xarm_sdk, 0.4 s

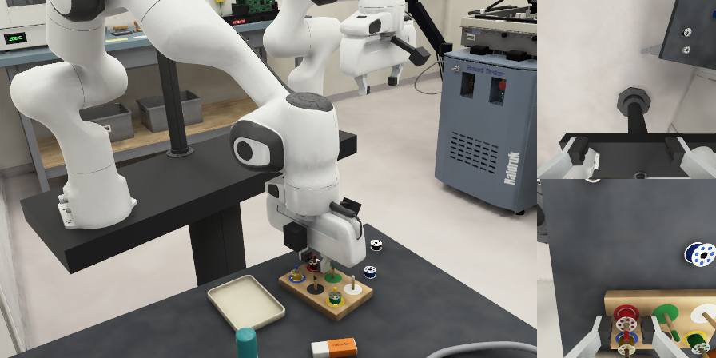R 679 -217 33, 0 0 -100, 100 0 0, 29. L 558 100 256, 0 0 -100, 0 -100 0, 80. Camera 1193 -709 516, -71 56 -42, 64 77 -6
right.set_servo_cartesian([678.6, -216.6, 33.0, 179.8, -0.1, 89.9])
right.set_gripper_position(313)
left.set_servo_cartesian([557.6, 99.6, 255.6, -180.0, 0.0, 0.0])
left.set_gripper_position(850)

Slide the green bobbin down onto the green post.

right.set_servo_cartesian([678.3, -216.6, 56.4, 179.8, -0.1, 89.9])
